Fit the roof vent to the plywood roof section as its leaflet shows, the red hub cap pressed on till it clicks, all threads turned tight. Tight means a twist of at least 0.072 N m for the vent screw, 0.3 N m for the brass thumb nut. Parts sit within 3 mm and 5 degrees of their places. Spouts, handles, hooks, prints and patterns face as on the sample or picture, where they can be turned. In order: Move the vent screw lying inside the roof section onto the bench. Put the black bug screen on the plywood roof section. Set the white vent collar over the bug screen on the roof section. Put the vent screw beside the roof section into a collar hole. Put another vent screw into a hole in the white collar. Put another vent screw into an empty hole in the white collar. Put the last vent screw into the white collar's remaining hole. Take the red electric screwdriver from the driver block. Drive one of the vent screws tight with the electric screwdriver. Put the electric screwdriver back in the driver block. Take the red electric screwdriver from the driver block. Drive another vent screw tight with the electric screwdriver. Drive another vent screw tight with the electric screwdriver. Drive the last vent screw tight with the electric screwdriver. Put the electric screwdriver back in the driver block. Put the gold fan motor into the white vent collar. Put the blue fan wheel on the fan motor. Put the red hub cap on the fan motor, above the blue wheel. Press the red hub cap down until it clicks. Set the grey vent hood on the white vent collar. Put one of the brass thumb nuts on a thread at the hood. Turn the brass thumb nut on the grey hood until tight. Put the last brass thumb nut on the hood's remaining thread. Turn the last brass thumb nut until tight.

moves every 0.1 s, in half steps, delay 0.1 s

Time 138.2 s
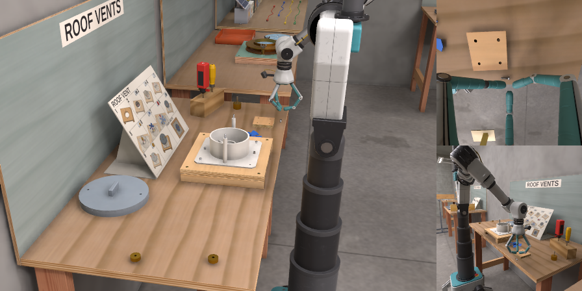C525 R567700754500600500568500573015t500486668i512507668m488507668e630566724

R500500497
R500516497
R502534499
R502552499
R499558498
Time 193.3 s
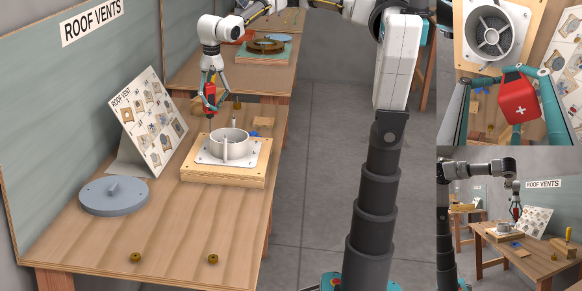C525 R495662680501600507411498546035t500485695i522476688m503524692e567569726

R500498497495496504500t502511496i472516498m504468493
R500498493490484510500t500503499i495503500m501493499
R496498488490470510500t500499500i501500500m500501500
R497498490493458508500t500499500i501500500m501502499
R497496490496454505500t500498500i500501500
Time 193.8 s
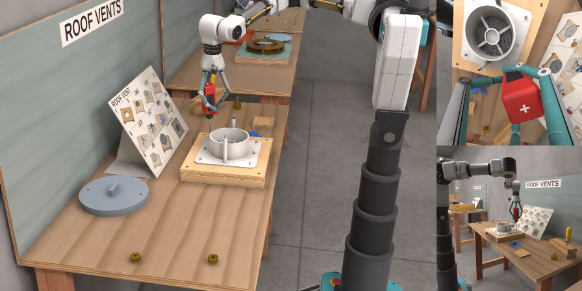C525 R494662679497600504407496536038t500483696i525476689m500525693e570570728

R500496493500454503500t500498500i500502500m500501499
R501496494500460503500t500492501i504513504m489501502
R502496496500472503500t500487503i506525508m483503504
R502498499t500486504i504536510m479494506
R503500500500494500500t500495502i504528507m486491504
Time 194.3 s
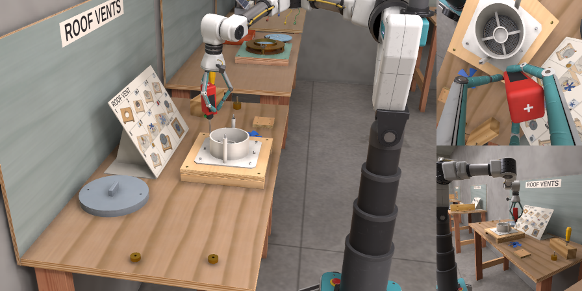C525 R494662678495600502401495511045t500473697i529489693m490527695e570570729

Rt500501501i499516503m491491502
Ri495512501
Rt500501500i493512501m498498500
Ri495514501
Ri501519502
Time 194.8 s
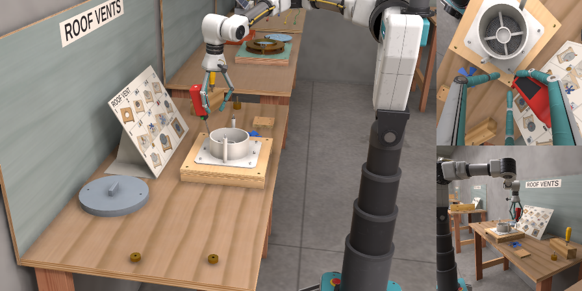C525 R495662678495600502400495508046t500469700i525507698m474517699e571570730

Ri512526505
Rt500502500i503512503m501499500
Rt500505500i507508504m504497500
Rt500505500i503503501
R495500494t500504500i505501501m504497500
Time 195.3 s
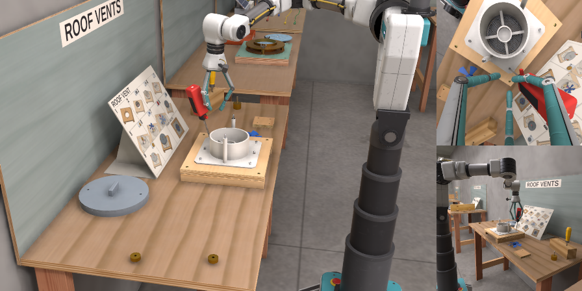C525 R495662679495600502400495508034t500472699i514505697m476514699e571570730

Rt500503499i500501500m503498499
Rt500501500i504505501m501499500
hold
Ri506507502m500500501
hold
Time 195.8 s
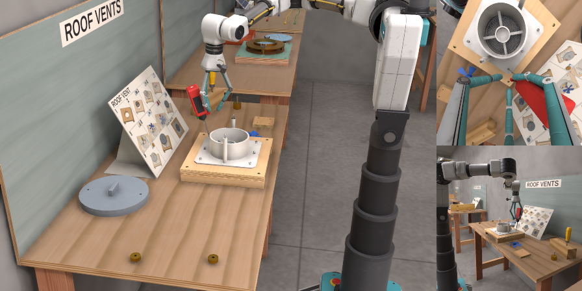C525 R494662678495600502400495508033t500475699i518506698m479512699e570570729

hold
Ri504507502
hold
hold
hold
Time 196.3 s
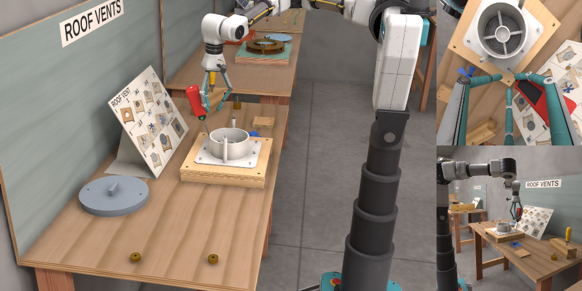C525 R494662678495600502400495508034t500475699i520509699m479512700e571570729

hold
hold
hold
hold
hold
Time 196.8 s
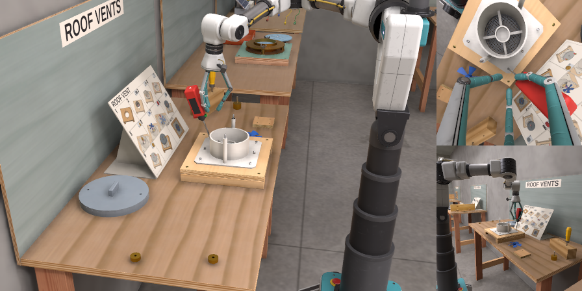C525 R494662678495600502400495508034t500475699i519510699m479512700e571570729

Ri505506501
hold
hold
hold
hold
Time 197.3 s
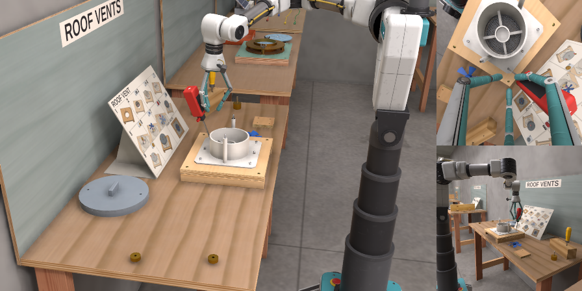C525 R494662678495600502400495508034t500475699i519510698m479512700e570570729

hold
hold
Ri501502501
hold
hold
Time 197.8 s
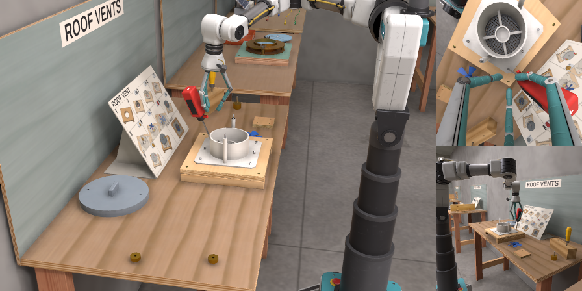C525 R494662678495600502400495508035t500475699i520511699m479512700e570570729

hold
hold
hold
hold
hold
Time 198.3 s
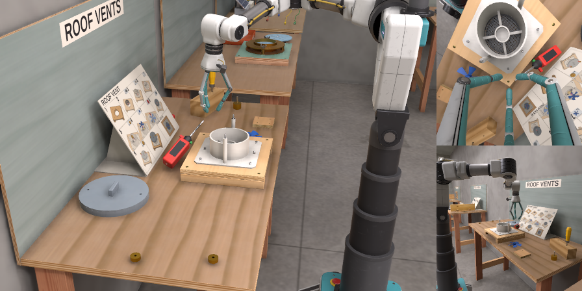C525 R494662678495600502400495508036t500475699i521512699m479512700e570570729

hold
hold
hold
hold
hold
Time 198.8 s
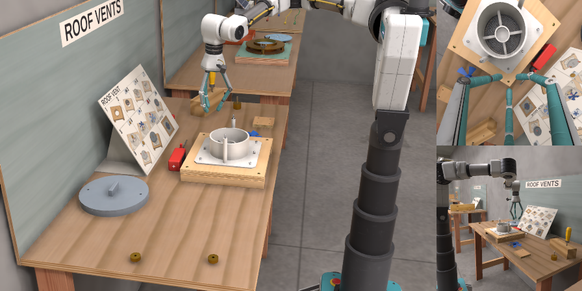C525 R494662678495600502400495508036t500475699i521512699m479512700e570570729

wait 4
Rt500497500i503502500m497502500
Rt500491500i508504500m492505500
Rt500486500i512507500m488507500
Rt500486500i513507500m488507500
Rt500492500i508505500
hold
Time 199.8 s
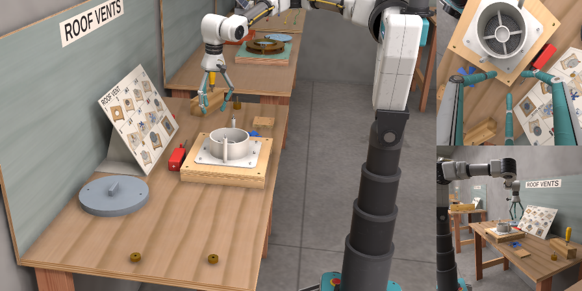C525 R494662678495600502400495508069t500458699i536521700m465520700e570570729

hold
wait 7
R501498494 B501501500
B508506500
R499498496 B519514499
B530523498
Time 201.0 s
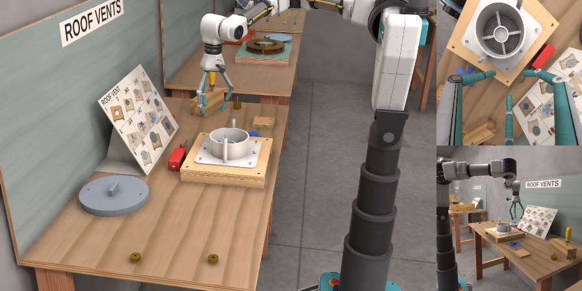C525 R492662678494600502401494508071t500458699i536521700m464521700e569570729

B539530498
B545534499
B546534499
R503496498 B543531498
B537526498
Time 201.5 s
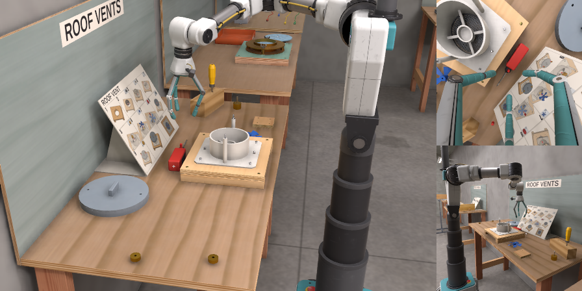C525 R463662664495600502401495509071t500458699i536521700m464521700e540570715

B527519499
B514510500
hold
hold
hold
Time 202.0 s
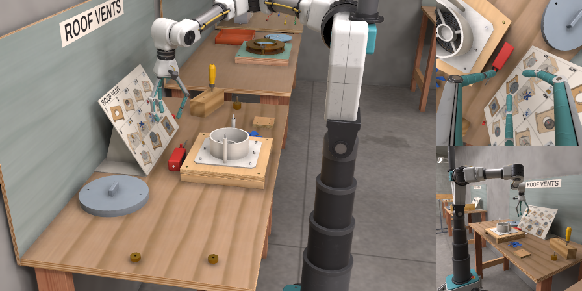C525 R456662662495600502401495509071t500458699i536521700m464521700e533570713

hold
hold
hold
hold
hold
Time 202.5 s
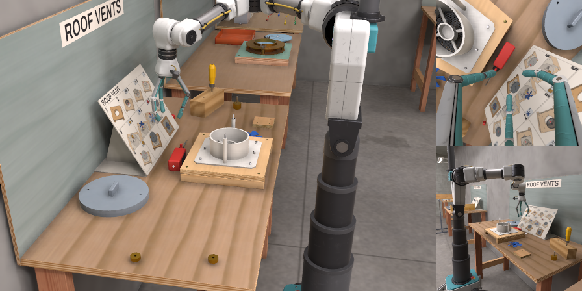C525 R456662662495600502401495509071t500458699i536521700m464521700e533570712

hold
hold
hold
R504514492500502497500
R508536484498502494500
R512566476496504485500
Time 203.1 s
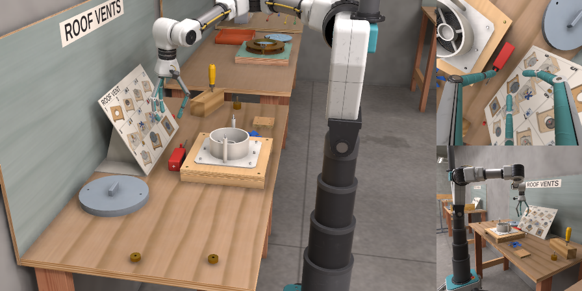C525 R456663662496600502401495510071t500458699i536521700m464521700e532571712

R515588469495506479500
R515596466494506472500
R513590468496506471500e454552447
R510572473497504475500e458542449
R509550478499504481500
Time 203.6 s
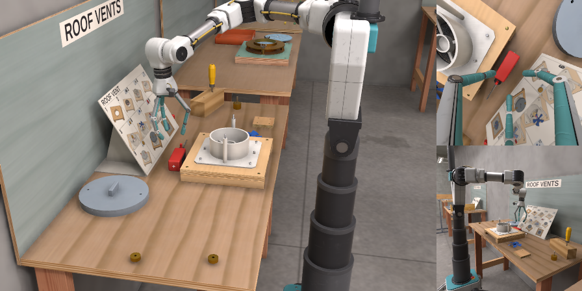C525 R459681656512599498402512513071t500458699i536521700m464521700e524581703

R508528487499502488500
hold
hold
hold
R500498497
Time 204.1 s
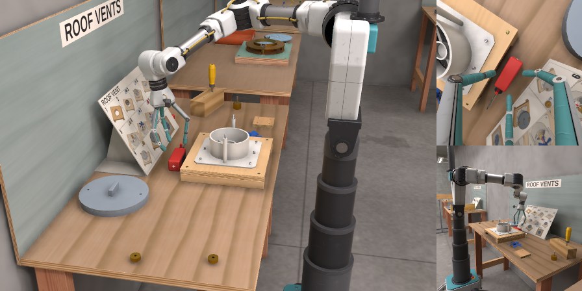C525 R461686654519598497403519514071t500458699i536521700m464521700e522583700

hold
R500508497
R502526499500502500500
R503542498
R503550498
R503550498
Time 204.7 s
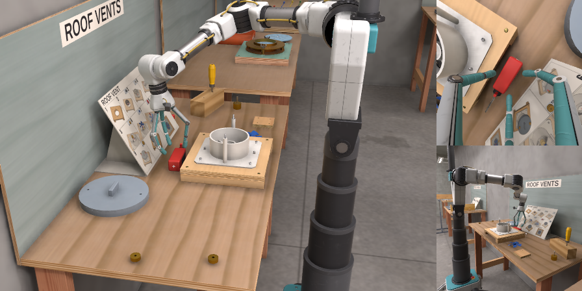C525 R461692654519598497403519515071t500458699i536521700m464521700e521587699

R502546499
R502542499
R500536497
R500526497
Re499506496
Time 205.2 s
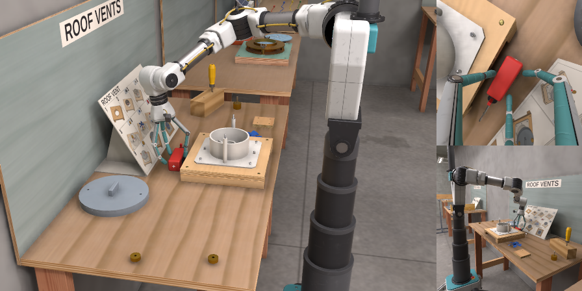C525 R461700654519598497403519515071t500458699i536521700m464521700e521591698

hold
hold
hold
hold
R504496499t500506500i495497500m505497500
R508496497t500511500i490494500m510494500
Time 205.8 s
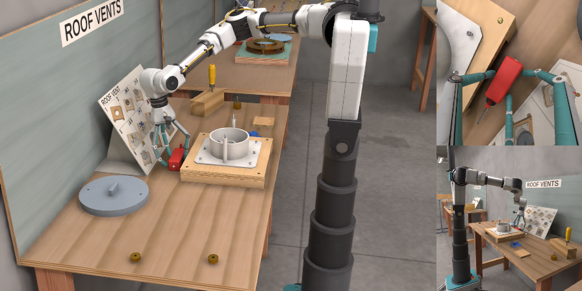C525 R461701654519598497403519515071t500458699i536521700m464521700e521592697

Rt500512500i490494500m511494500
Rt500503499i496498499m504498499
Rt500515495i481488493m519488493
Rt500530490i464478485m536478485
Rt500536487i460475481m540475481
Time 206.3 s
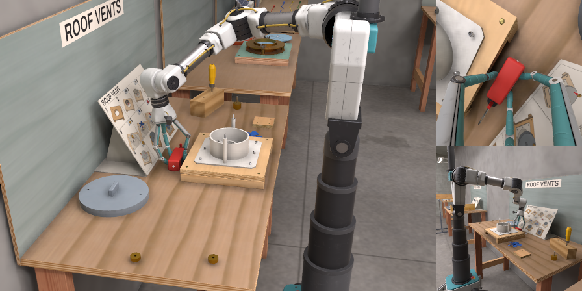C525 R461701654519598497403519515040t500466698i516516696m484516696e521592698

Rt500536488i470476485m530476485
Rt500544485i479473488m521473487
Rt500541487i484473490m517473489
Ri485472491m516472490
Rt500538489i489473492m512472491
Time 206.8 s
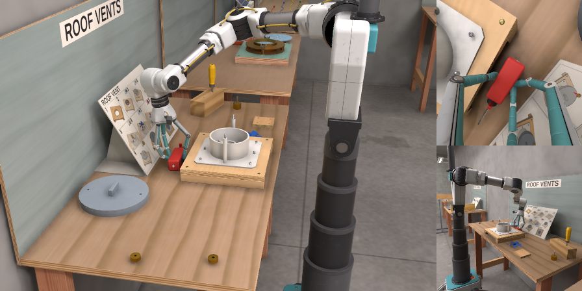C525 R461701654519598497403519515031t500466698i505515694m494515694e521592698

Rt500535491i494475494m507474493
Rt500531492i499477496m502476495
Rt500528493i504479498m497479497
Rt500527494i508481500m493480499
Rt500526494i510482500m492481499
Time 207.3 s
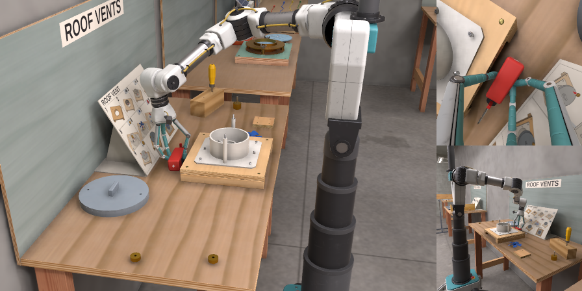C525 R461701654519598497403519515031t500464699i506513694m494513695e521591698

Rt500526494i510482500m491481499
Rt500539488i504479497m497478497
Rt500553480i487469489m514469488
Rt500559475i480465483m521465483
Rt500552480i480464483m521464482
Rt500551481i467471477m534471477
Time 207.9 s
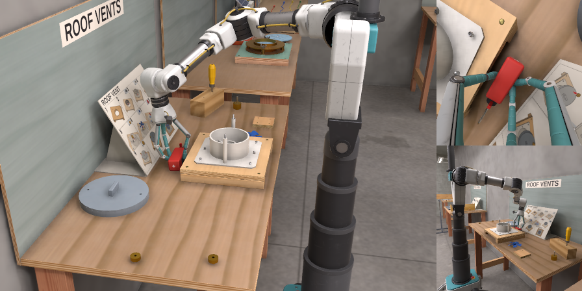C525 R461701654519598497403519515030t500464698i506513694m494513695e521591698

hold
hold
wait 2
R499494498
R499488498
R499482498
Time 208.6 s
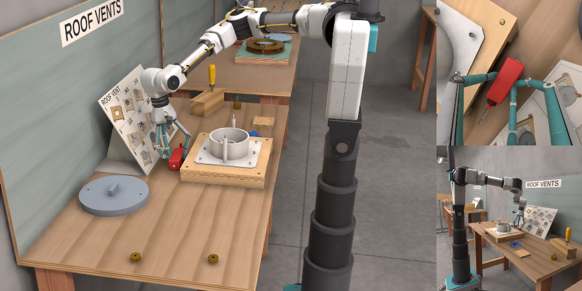C525 R462701654519598497403519515030t500466698i504515694m496514694e521591698

R499476498
R499474498
R499476498
R499480498
hold
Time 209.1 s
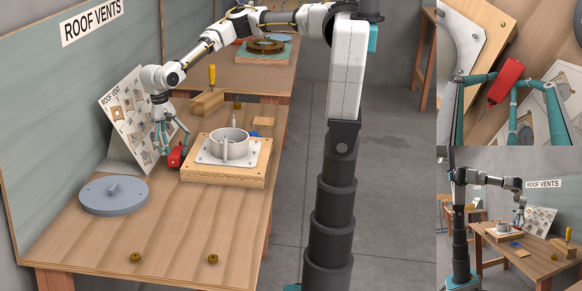C525 R461697654519598497403519515030t500466698i504515694m496515694e521590699

hold
hold
hold
R503476498501500504500
R506456498502500509500
R508428497502500513500e525456537
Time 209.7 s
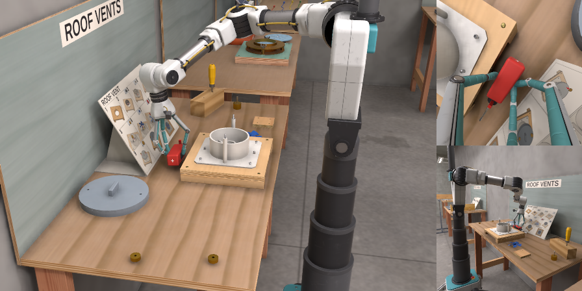C525 R461696654519598497403519515030t500466698i504515694m496515694e521589699

R512408496503498518500e528446541
R513396498503494520500e533440545
R517392503503488520500e540440547
R524394512503472518500
R529398523505458514500
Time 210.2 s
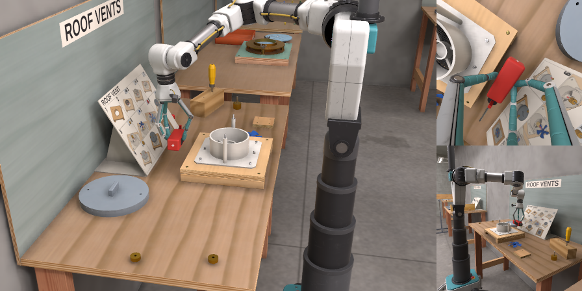C525 R462679654506600499401506512030t500466698i504515694m496515694e528579708

R535414534506442508500
R535430541505434504500
R535442544504430499500e547468537
R536448545504428499500
R535448544504428499500
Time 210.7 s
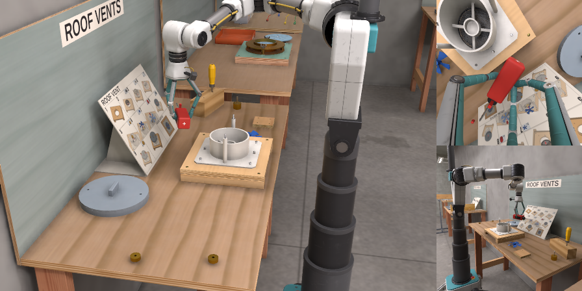C525 R467663662499600502403500475030t500466698i504515694m496515694e537570717

R538448544506428498500
R538448544506428498500
R538450544507428500500
R536450545507428500500e555484531
R536452545509428498500e553484528
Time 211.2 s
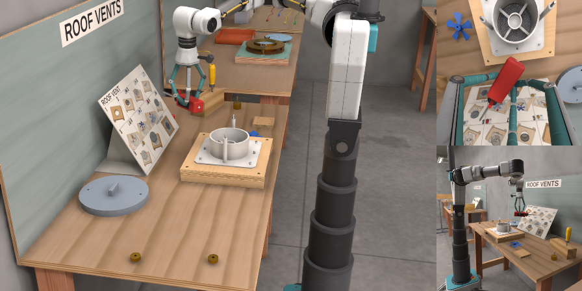C525 R475653673497600505431502428030t500466698i504515694m496515694e550566725

R534454549510428497500e549480523
R532460551514430495500
R529466553518430494500
R526470555520430493500
R523476558524432492500
